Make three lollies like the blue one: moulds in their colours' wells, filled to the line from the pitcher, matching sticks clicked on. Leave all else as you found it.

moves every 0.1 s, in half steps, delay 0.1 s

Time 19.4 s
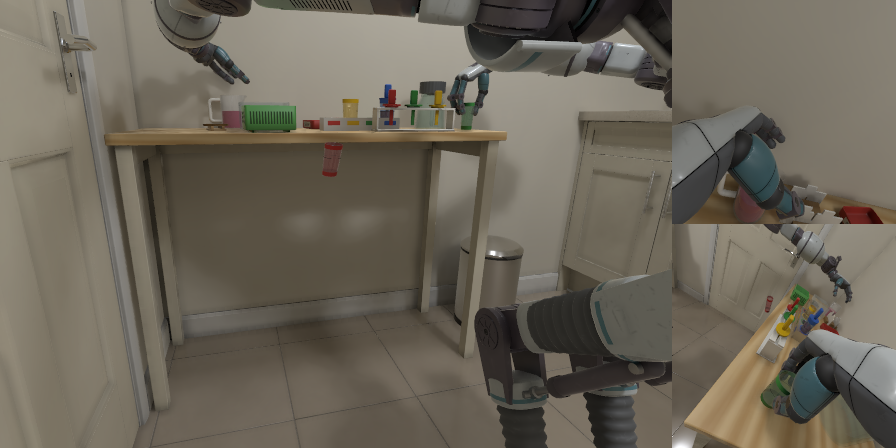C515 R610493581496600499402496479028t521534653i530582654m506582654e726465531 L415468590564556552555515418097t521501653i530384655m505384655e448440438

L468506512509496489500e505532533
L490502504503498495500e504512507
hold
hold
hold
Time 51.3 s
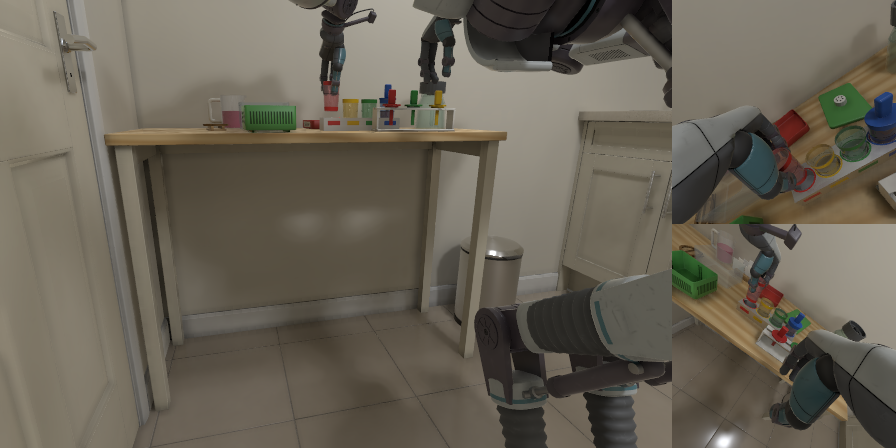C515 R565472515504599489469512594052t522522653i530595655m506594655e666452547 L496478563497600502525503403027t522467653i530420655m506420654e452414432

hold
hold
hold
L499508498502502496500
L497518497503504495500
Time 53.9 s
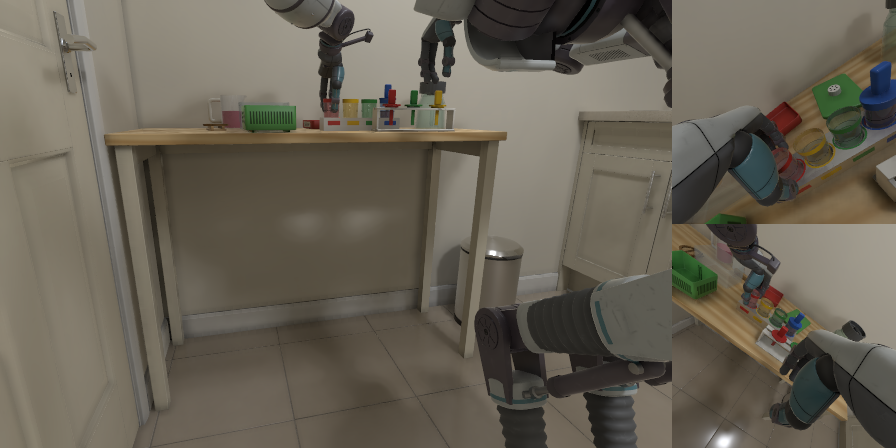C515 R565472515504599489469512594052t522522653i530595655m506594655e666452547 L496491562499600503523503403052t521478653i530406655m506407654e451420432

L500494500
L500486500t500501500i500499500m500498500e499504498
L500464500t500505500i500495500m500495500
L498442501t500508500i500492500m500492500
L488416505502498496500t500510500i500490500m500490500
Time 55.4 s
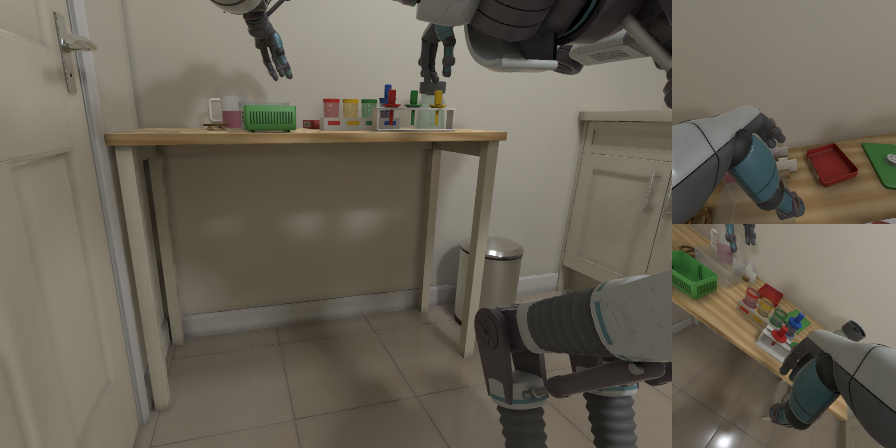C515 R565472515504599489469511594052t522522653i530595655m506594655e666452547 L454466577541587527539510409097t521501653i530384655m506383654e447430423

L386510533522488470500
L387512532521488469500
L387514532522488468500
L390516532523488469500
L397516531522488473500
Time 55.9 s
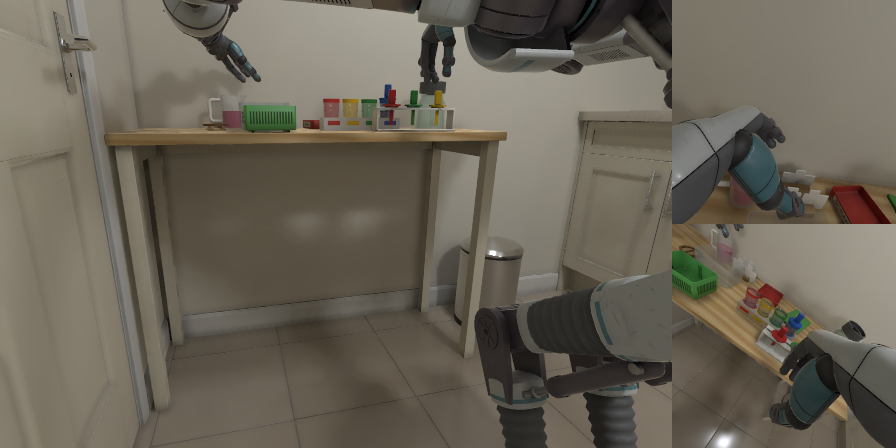C515 R565472515504599489469511594052t522522653i530595655m506594655e666452547 L425467586560566546551514415097t521501653i530384655m506383654e447437431

L417514527517490477500e511546559
L440510520514494483500e509546550
L469508511508496491500
hold
hold
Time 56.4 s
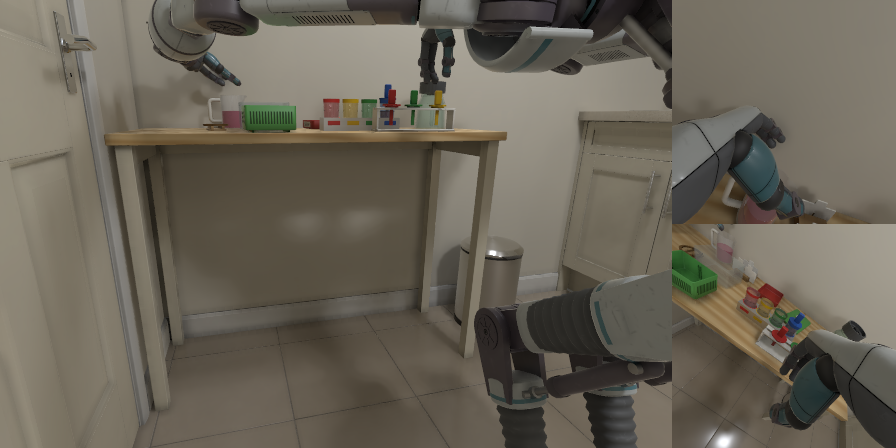C515 R565472515504599489469512594052t522522653i530595655m506594655e666452547 L409469592566550556558515420097t521501653i530384655m506383654e449447444

hold
L500500500
hold
hold
hold
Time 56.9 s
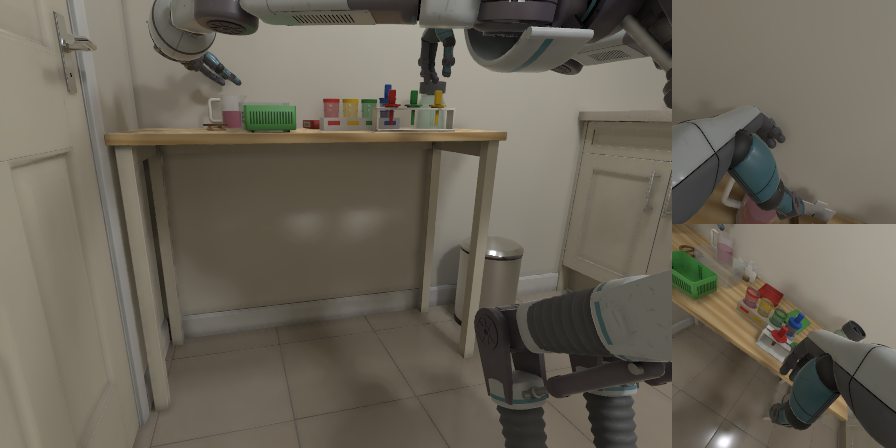C515 R565472515504599489469512594052t522522653i530595655m506594655e666452547 L409469592566550557558515420097t521501653i530384655m506383654e449447444

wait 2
L500522500
L500544500e498530501
L498566501
L498574501
L501578502
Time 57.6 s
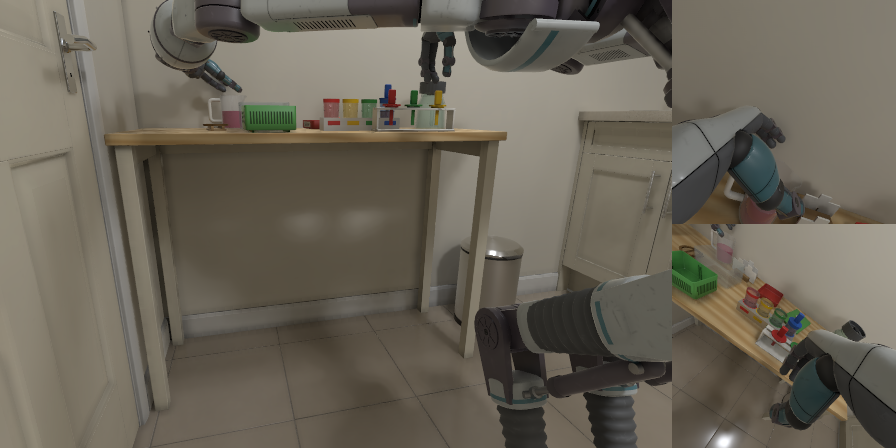C515 R565472515504599489469512594052t522522653i530595655m506594655e666452547 L409477592566550557558515420097t521501653i530384655m506383654e449452444

L501574502t500497500m500502500
L501562502500502500500t500494500i500504500m500505500
L501548502t500491500i500507500m500509500
L501526502t500490500i500510500m500510500
Lt500489500i500510500m500511500
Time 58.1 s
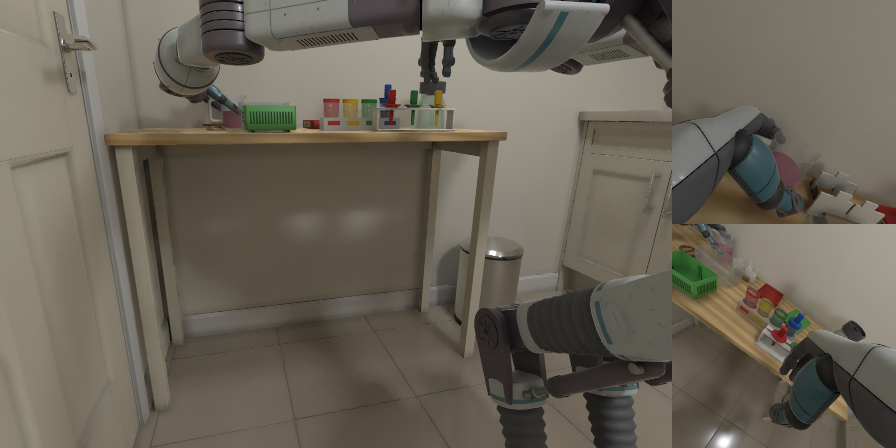C515 R565472515504599489469512594052t522522653i530595655m506594655e666452547 L410494592566550556557515419087t522495653i530388655m506389654e450461446

Lt500489500i500499500m500511500
Lt500502500m500511500
Lt501489500i500508500m500502500
Lt502475498i499517499m500506499
L500496500t502462494i499523497m500508497
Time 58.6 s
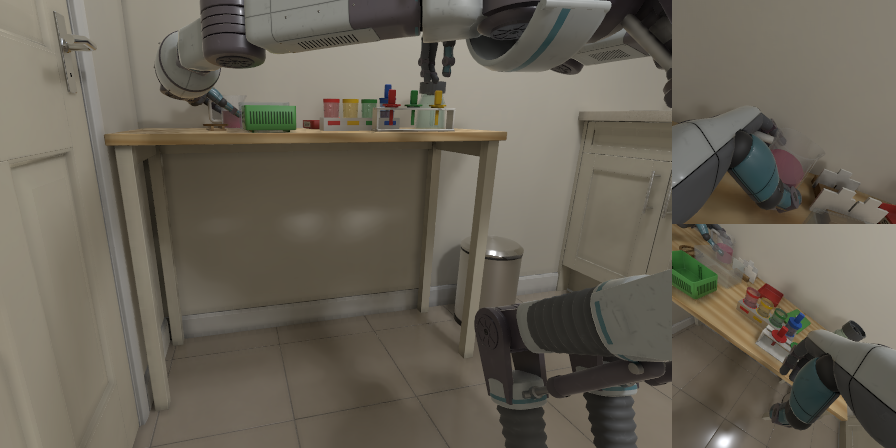C515 R565472515504599489469512594052t522522653i530595655m506594655e666452547 L410495592566550556557515419074t521490653i530393655m506399655e450462447

L500470500t502465494i500521498m500510497
L500440500t502464494i500523498m501513498
L504406499501502502500t504464494m501513498
L511388498503506503500
L529388496504516507500
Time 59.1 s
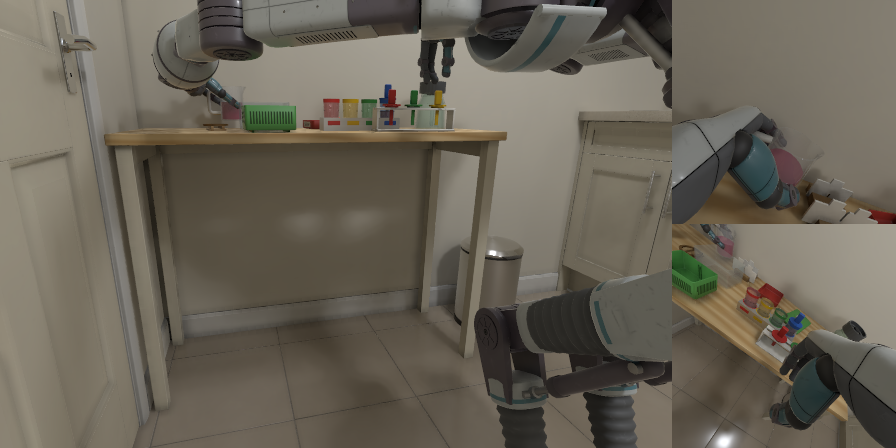C515 R565472515504599489469512594052t522522653i530595655m506594655e666452547 L410485593566550556557515419070t520487653i530396655m506398654e449457445

L544406496506526513500
L556432497509532516500
L561454497509536516500
L565472496509536516500
L565482496510536518500
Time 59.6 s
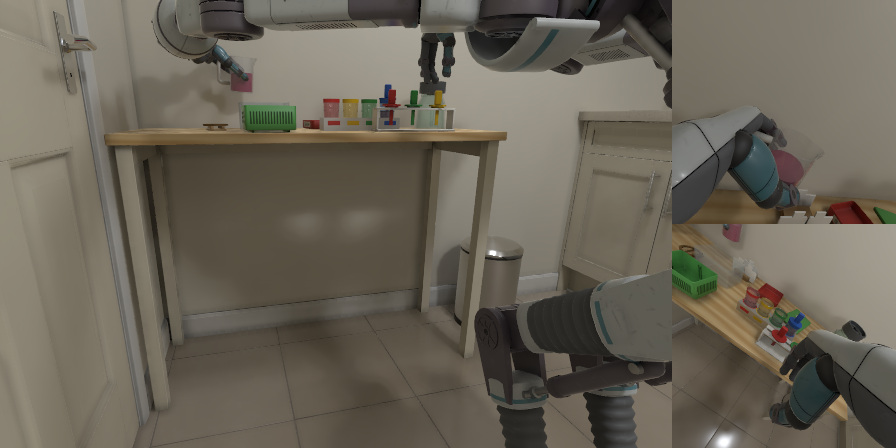C515 R565472515504599489469512594052t522522653i530595655m506594655e666452547 L421464591571555544536525410070t520487653i530396655m506398654e450450448

L561490494510536518500
L563494496509536516500
L564498495507536518500
L565498496507536518500t505464494
L565496496509538516500e517502538
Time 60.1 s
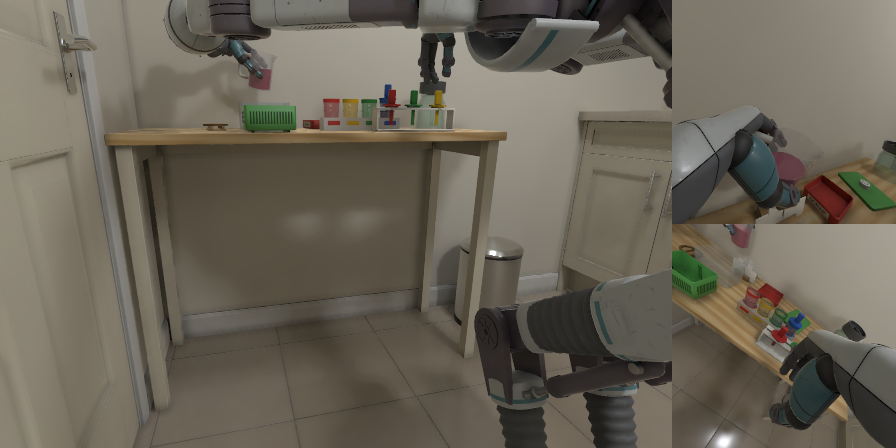C515 R565472515504599489469512594052t522522653i530595655m506594655e666452547 L438462589573564526502536407070t520487653i530396655m506398654e452449454

L565496496509538516500
L565498496507536518500
L565494496509536519500
L567494495510536518500
L567494495509536516500
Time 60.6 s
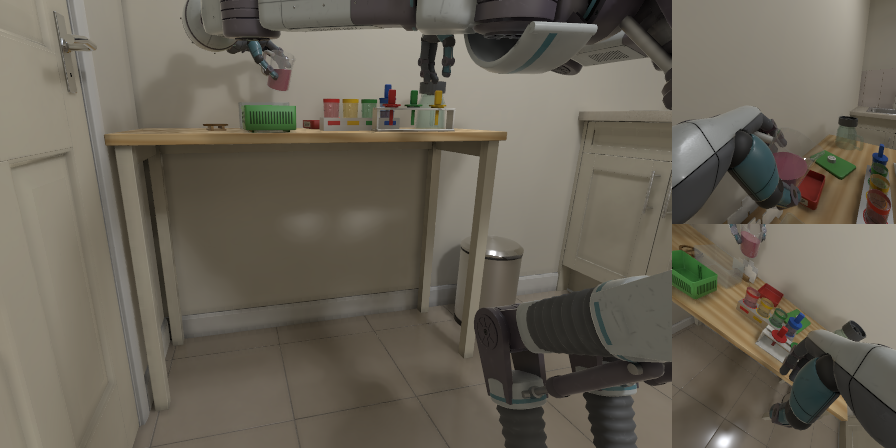C515 R565472515504599489469512594052t522522653i530595655m506594655e666453547 L454462587567574509467540415070t522487653i530396655m506398654e456448462

L566498493507536518500
L567498495507536518500
L567500495509536516500
L569502494509536516500
L567510492507536518500
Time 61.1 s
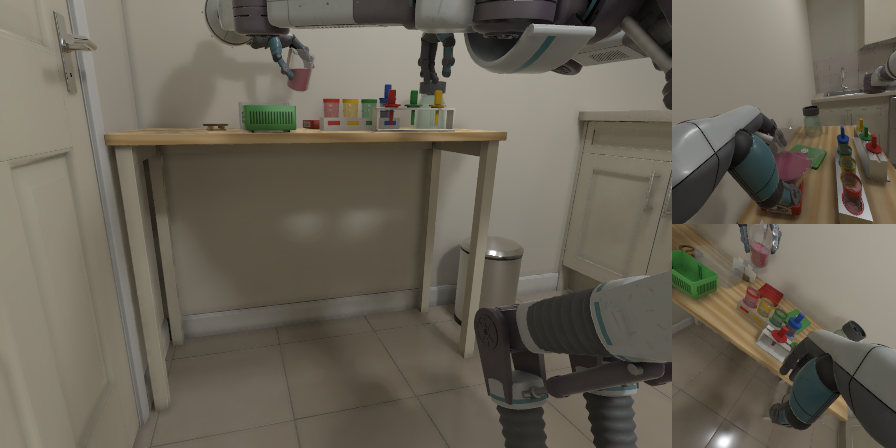C515 R565472515504599489469512594052t522522653i530595655m506594655e666453547 L471462584555583496436539434070t522487653i530396655m506398654e460445469

L567520492507536518500
L564542495507534518500
L556560494507530515500
L537566497505518509500
L514556498503508503500
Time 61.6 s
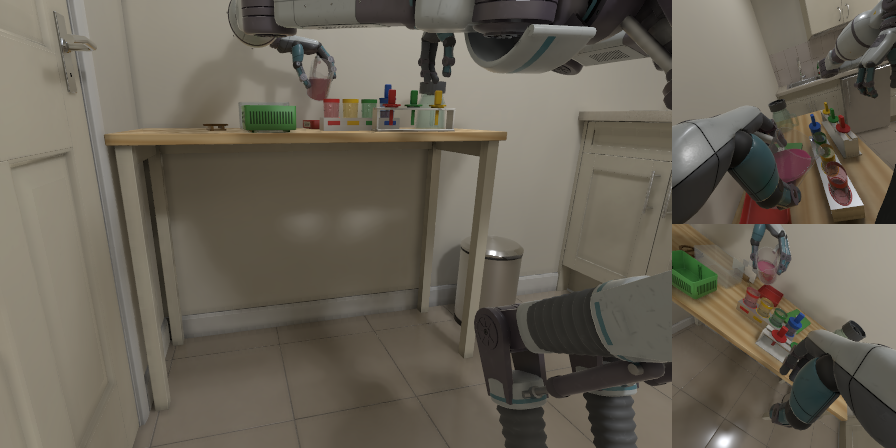C515 R565472515504599489469512594052t522522653i530595655m506594655e666453547 L487471582539591488414531460070t522487654i530396655m506398654e463445474

L502532499t502462493i499524497m500514498
Le500512500
hold
hold
hold
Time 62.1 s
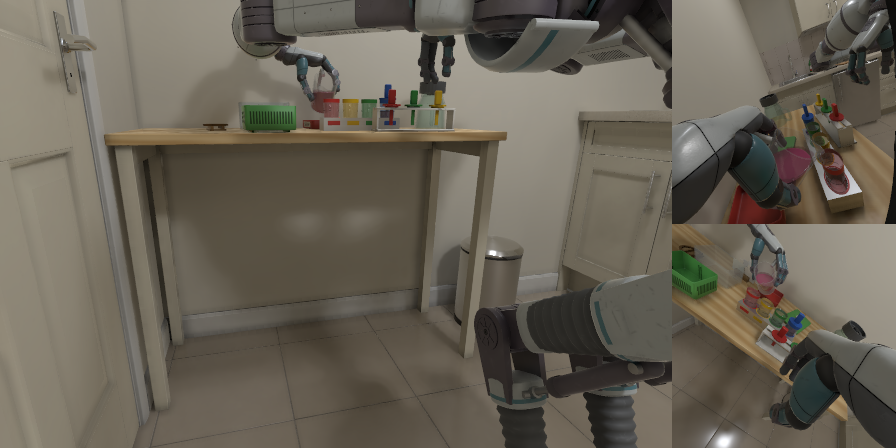C515 R565472515504599489469512594052t522522653i530595655m506594655e666452547 L489479582538592487412531463070t522488654i530396655m505399655e463448474

hold
hold
hold
hold
hold
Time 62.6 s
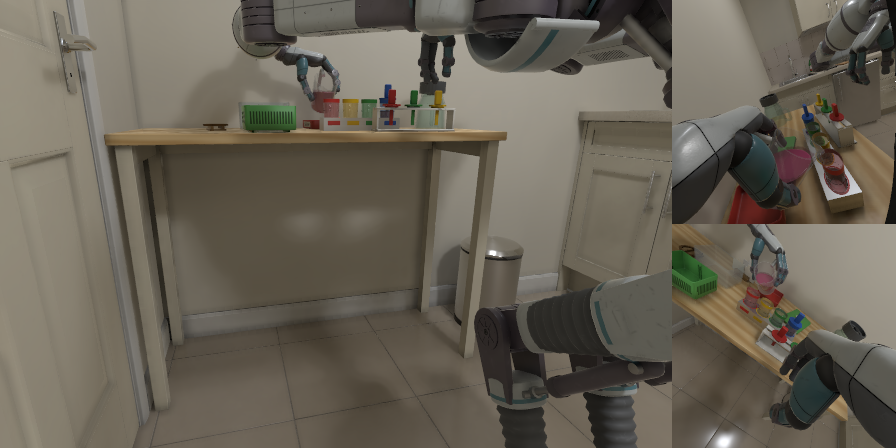C515 R565472515504599489469512594052t522522653i530595655m506594655e666452547 L489479582538592487412531463070t522488654i530396655m505399655e463449474

hold
hold
hold
hold
hold
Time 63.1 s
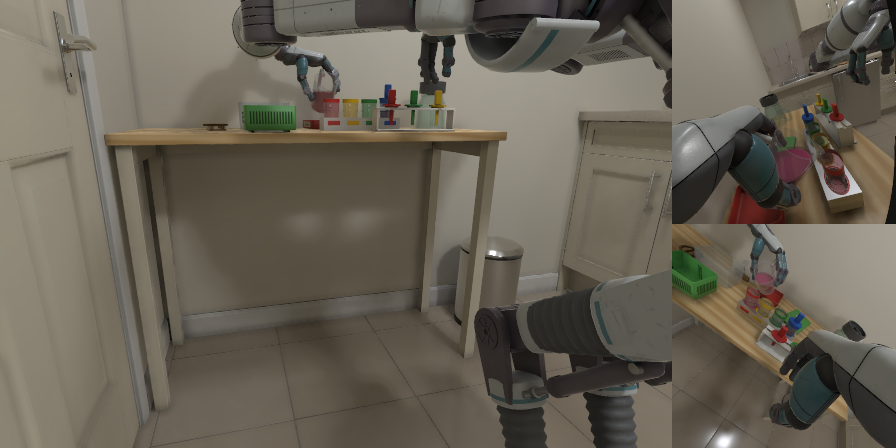C515 R565472515504599489469512594052t522522653i530595655m506594655e666452547 L489479582538592487412531463070t522488654i530396655m505399655e463449474

hold
L502500496505500503500
L505502493514498507500
L506502489517498507500
L505500488517498507500
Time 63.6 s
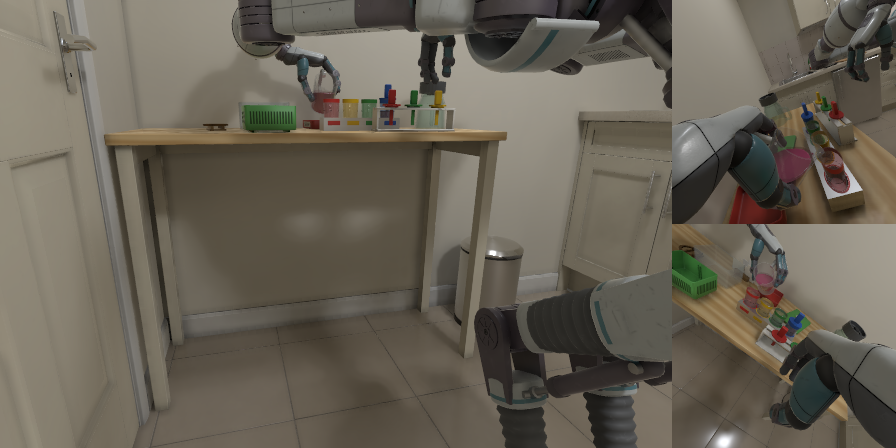C515 R565472515504599489469512594052t522522653i530595655m506594655e666452547 L489480581535593491412530464070t522488654i530396655m505399655e461449471

L503496492518500506500
L502490493518500506500
L502486496517500504500
L502486496514500504500
L502490496510500502500
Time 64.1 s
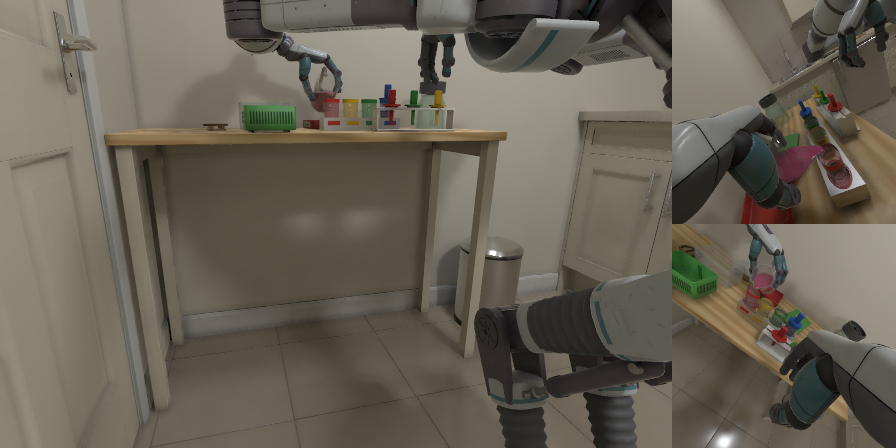C515 R565472515504599489469512594052t522522653i530595655m506594655e666452547 L490479580531595506410531468070t522488654i530396655m505399655e456448463

L500494497506500500500
L499496498503500500500
L500496500503500500500
hold
L502496499503500500500
